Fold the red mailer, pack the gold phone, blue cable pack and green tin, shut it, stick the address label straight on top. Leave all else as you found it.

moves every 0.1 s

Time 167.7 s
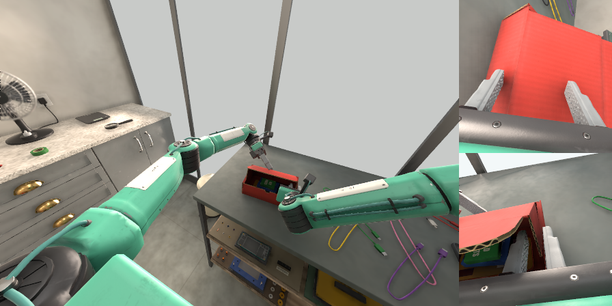C535 R566614356537541583591502459020e614534284 L549614384546550426471430435081e462577355

R498495494
R495489486
R492485480e500490496
R491484478e498488496
R492488484
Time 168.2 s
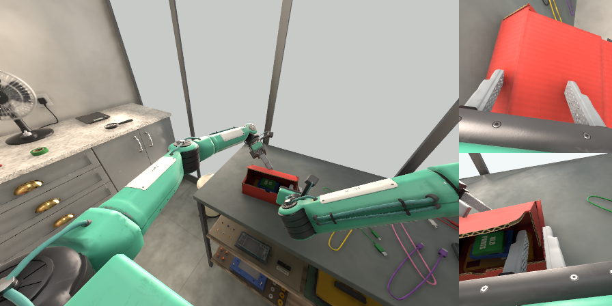C535 R564609349537541583591502459020e613529283 L549614384546550426471430435081e462577355

R497493492
R512498492
R532498483
R536496478495500502500e542503467
R523492480487499505530e536495465
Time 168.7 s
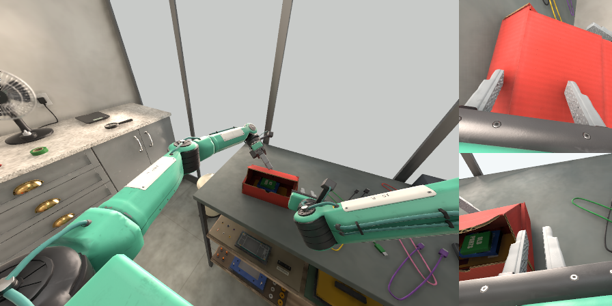C535 R572607342537543582591502459020e624528274 L549614384546550426471430435080e462577355

R507488485481499508500
R497485489478500509500
R492486490477500510500
R489486491476499510500e500480486
R486487492476499511500e496484493
